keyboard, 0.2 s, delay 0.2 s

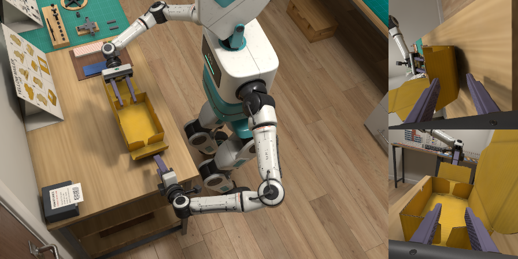R -226 1349 977, 38 25 -89, -91 -6 -41, 48. L -78 1349 677, -37 42 83, 17 91 -38, 55. Base. Camera 1424, 4 85 53, 100 -5 0

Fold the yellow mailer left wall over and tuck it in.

L> a13 f2 w32
